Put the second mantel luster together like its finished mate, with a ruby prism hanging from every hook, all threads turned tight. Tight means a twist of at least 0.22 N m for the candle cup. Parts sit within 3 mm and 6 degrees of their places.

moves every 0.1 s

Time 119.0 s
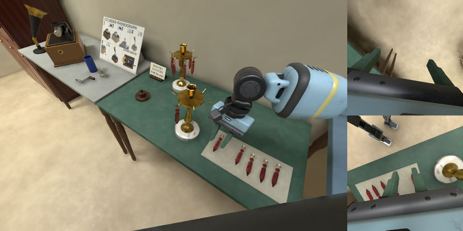C548 R541610317481596479427500568031e618552294 L387567289500600500401500484110e359535220

R536525506485496514500
R536527509485496513500
R537528510485495513500
R537528510485495513500
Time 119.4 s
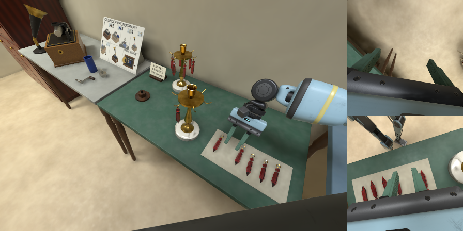C548 R558622320464583457423500564031e625558287 L387567289500600500401500484110e359535220

R537528510485496512500
R533524509487496511500
R528520508489496509500
R519514505492497505500
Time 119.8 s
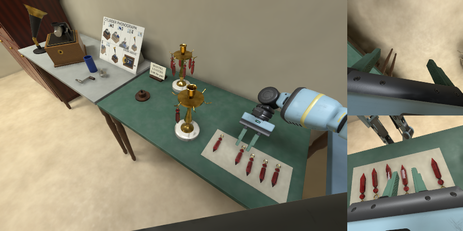C548 R571632323455566440420500560031e621566289 L387567289500600500401500484110e359535220

R511508503495499503500
R505504502
hold
R500500500
hold
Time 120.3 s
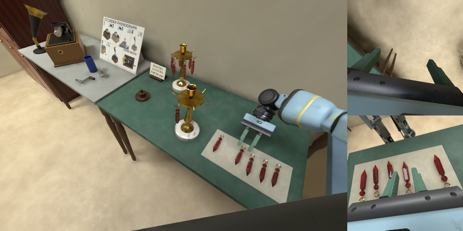C548 R573633324454564438419500559031e618568290 L387567289500600500401500484110e359535220

R500501500
R500504499500499500500
R499509497
R499515496
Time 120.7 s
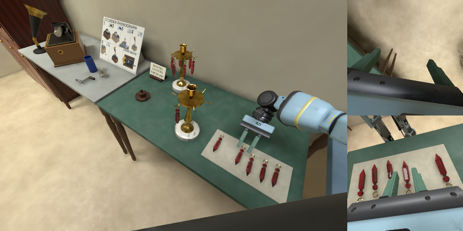C548 R573635323455563437419500558031e618569290 L387567289500600500401500484110e359535220

R500518496e495505502
R500517498
R499514500
R500511500
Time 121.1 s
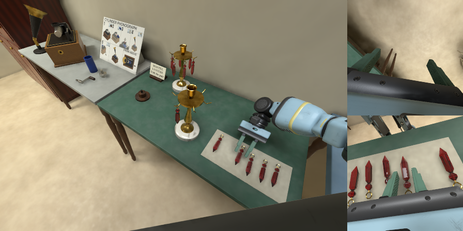C548 R573643322455563437419500558031e615572291 L387567289500600500401500484110e359535220

R500506500
R500503500
hold
hold
R500500500500500500481
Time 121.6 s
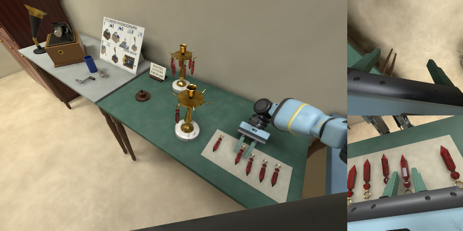C548 R573644322455564437419500558031e614573291 L387567289500600500401500484110e359535220

hold
hold
hold
hold
hold
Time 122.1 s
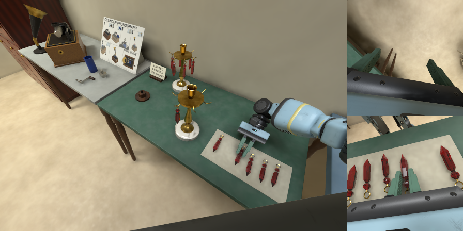C548 R573644322455564437419500558016e614573291 L387567289500600500401500484110e359535220

R500495500
R500489500
R499482500501499499500
R497477500502498498500
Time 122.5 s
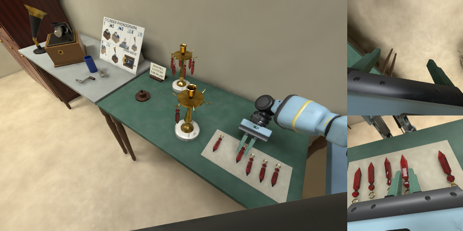C548 R573639322456565438418500558016e617571290 L387567289500600500401500484110e359535220

R492475500506495496500
R487476500510492494500
R483478500513490493500
R481479501514490492500
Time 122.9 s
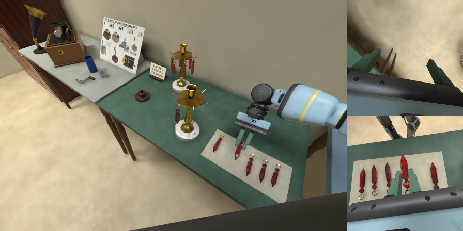C548 R567628323471578445412500547016e620564290 L387567289500600500401500484110e359535220

R481479501515490492500e501481505
R481479501516489493500
R481478502516489494500
R480477503516489494500
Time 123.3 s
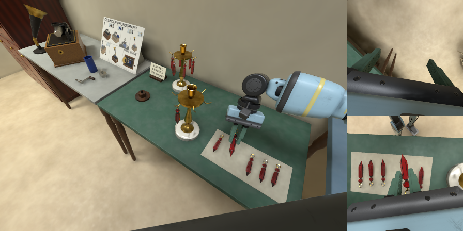C548 R558619324487592462405500532016e620556292 L387567289500600500401500484110e359535220

R480478503517490495500
R479478502517489496500
R479477502517489496500
R479477503517489497500
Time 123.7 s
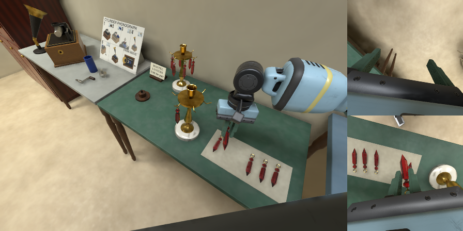C548 R549609325498599487401500515016e618551295 L387567289500600500401500484110e359535220

R479477504517489498500
R479476504517489499500
R478475503517490499500
R478477503517490500500e490486507
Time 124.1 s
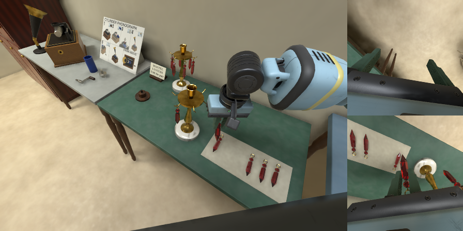C548 R540599327500600509400500501016e614546298 L387567289500600500401500484110e359535220

R480479503515490501500
R484482502512492501500
R489488502509495501500
R493493501506497500500
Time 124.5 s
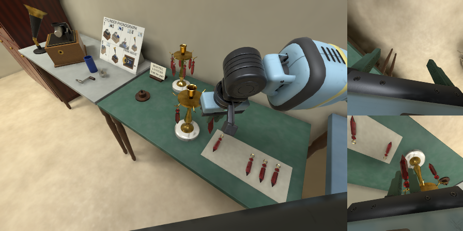C548 R533592328497596528401500489016e611542300 L387567289500600500401500484110e359535220

hold
R499499500
hold
hold
R499502501
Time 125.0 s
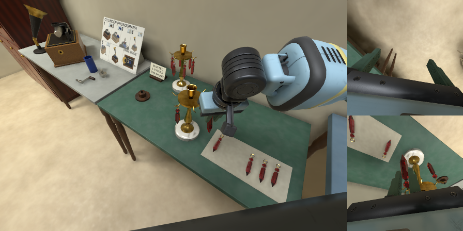C548 R532591328497595530401501488016e610542301 L387567289500600500401500484110e359535220

R496505501
R491509501500499501500
R487512502
R485516503
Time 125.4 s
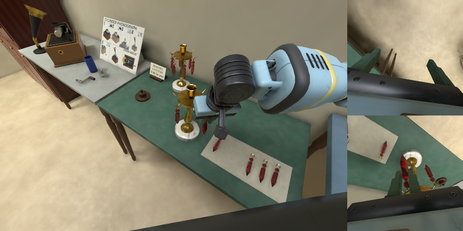C548 R528595329496595530401500487016e607544302 L387567289500600500401500484110e359535220

R483517505
R486516505500499501500
R490513506
R494510508
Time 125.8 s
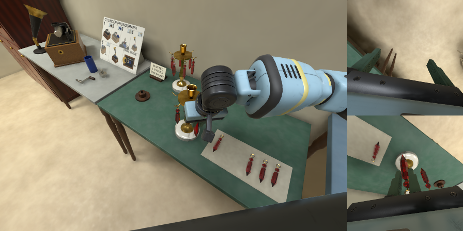C548 R522602331495595530401499486016e602548305 L387567289500600500401500484110e359535220

R497507509501500500500e496500502
R499506509502500500500
R499506510504500501500
R498506510508500501500
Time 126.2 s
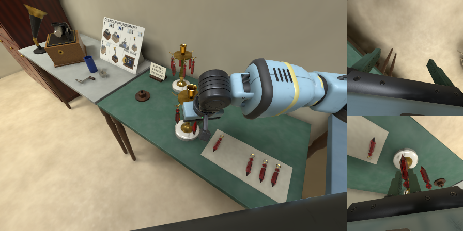C548 R522605335495594533401499486016e601549306 L387567289500600500401500484110e359535220

R499505509510500501500
R499505508510500502500
R499504507509500502500
R499502504506500501500
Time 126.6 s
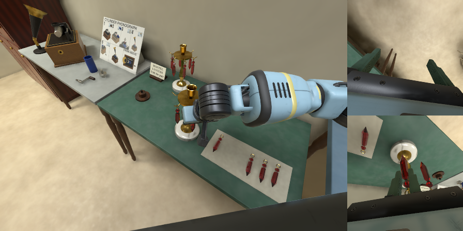C548 R521607339493588548401499486016e601551305 L387567289500600500401500484110e359535220

R500501502504500500500
R500501501
hold
hold
R500500500500500500515
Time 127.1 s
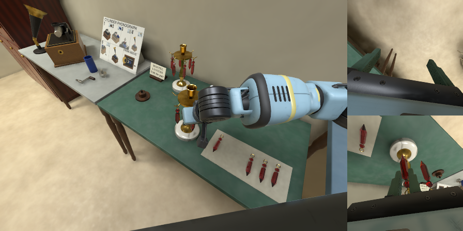C548 R521607339493587550401500486016e601552305 L387567289500600500401500484110e359535220

hold
hold
hold
hold
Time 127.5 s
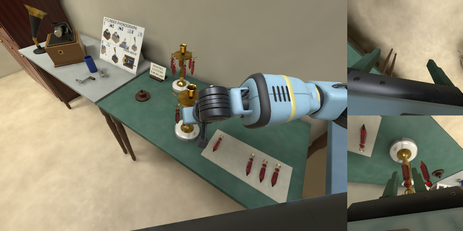C548 R521607339493586550401500486031e601552305 L387567289500600500401500484110e359535220

R501498498
R501496494
R502492489
R503489485499501500500
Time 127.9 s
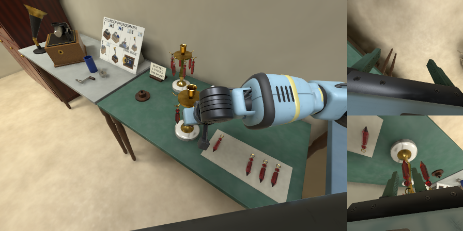C548 R521606337493587550401500486031e602551305 L387567289500600500401500484110e359535220

R506490482497502500500e504491499
R511495482494503499500
R518503485489505499500
R524510489485507499500
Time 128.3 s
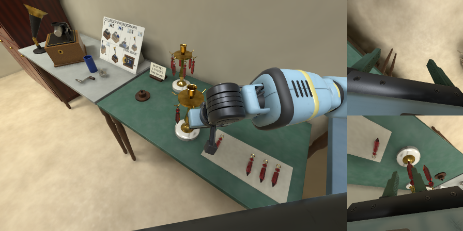C548 R525602330495590544401500490031e606548303 L387567289500600500401500484110e359534220

R529516491482509499500
R530518491480509499500
R530518491479510500500
R530518492480510501500
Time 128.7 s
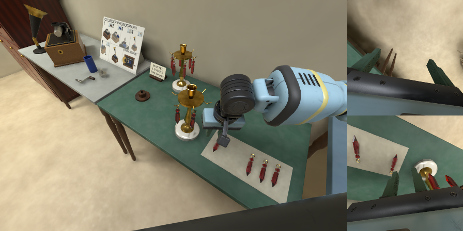C548 R538609325500598518400500503031e614551298 L387567289500600500401500484110e359535220

R530518492480510502500
R529517492480510502500
R528517492480509503500e513504488
R528517492480509504500
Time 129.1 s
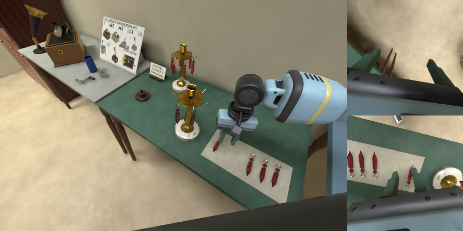C548 R552618321496599483402500520031e620554292 L387567289500600500401500484110e359535220

R528516492480510505500
R528516492480510506500
R528515493481510506500
R527515493481510507500
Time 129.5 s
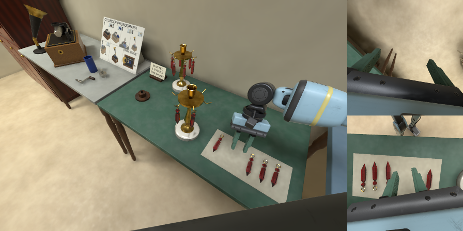C548 R565625318483588456407500535031e625558287 L387567289500600500401500484110e359535220

R527514493482509508500
R526514494483509508500
R523512495484509507500
R520510496487507507500
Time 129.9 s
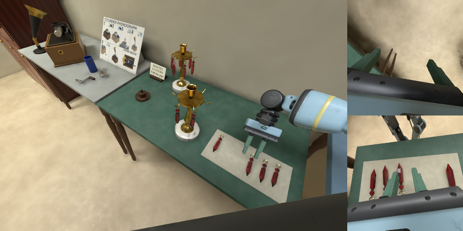C548 R575630315468573440412500547031e626563284 L387567289500600500401500484110e359535220

R514507497491505505500
R508505498494503503500
hold
hold
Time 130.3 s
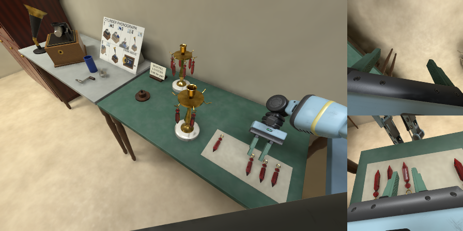C548 R580633314458563434415500553031e625566284 L387567289500600500401500484110e359535220

R500500500
hold
hold
R500504499
R500509497
